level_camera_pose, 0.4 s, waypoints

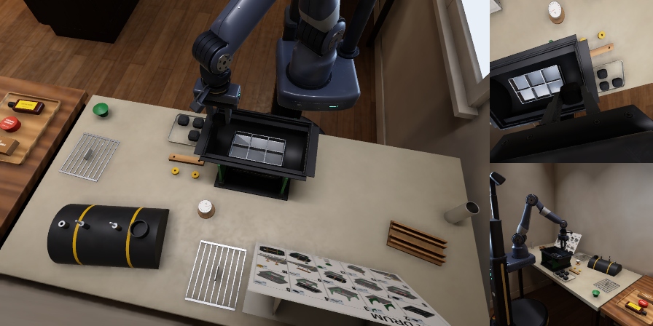R -62 638 485, 0 100 0, -98 0 20, 37. Base. Camera 1630, 1 88 47, 100 -1 0
R485660371500600500402500520037 B500500500

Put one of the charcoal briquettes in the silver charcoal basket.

R518667359500600500402500520000
